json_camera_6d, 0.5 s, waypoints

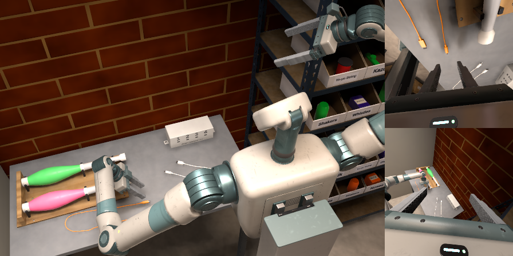R 287 -252 1235, -72 12 68, 35 -79 51, 128. L -230 286 1805, 53 51 68, -19 -71 68, 50. Base. Camera 1600, -2 -69 -73
{"right": {"position": [0.287, -0.252, 1.235], "rotation": [-0.599, -0.606, -0.524, 0.351, -0.786, 0.509], "gripper": 0.128}, "left": {"position": [-0.230, 0.286, 1.805], "rotation": [-0.824, 0.492, 0.282, -0.191, -0.709, 0.679], "gripper": 0.050}, "base": [0.000, 0.000, 0.000]}

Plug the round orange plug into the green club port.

{"right": {"position": [0.287, -0.252, 1.235], "rotation": [-0.600, -0.606, -0.523, 0.351, -0.786, 0.509], "gripper": 0.128}, "left": {"position": [-0.228, 0.321, 1.838], "rotation": [-0.829, 0.485, 0.277, -0.191, -0.712, 0.675], "gripper": 0.036}, "base": [0.000, 0.000, 0.000]}
